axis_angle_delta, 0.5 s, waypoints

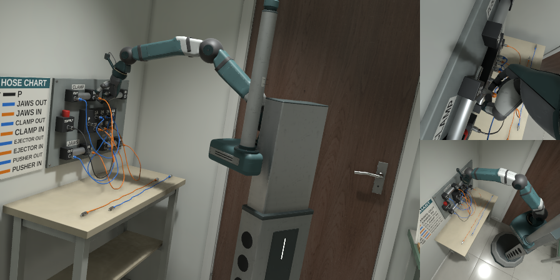R 592 488 380, 6 77 -64, 40 -61 -69, 2, tips 17 34 106, 18 59 109, 6 43 65. Base. Camera -1160 1144 602, 79 -58 -18, -56 -81 15

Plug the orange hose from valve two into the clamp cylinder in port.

position: 0.0 0.1 0.0; rotation: -0.11 0.65 0.75 0.1; gripper: 0.6; thumb: 0.1 -0.2 0.0; index: 0.0 0.5 -0.1; middle: 0.0 0.0 0.6
base: 0.0 0.0 0.0
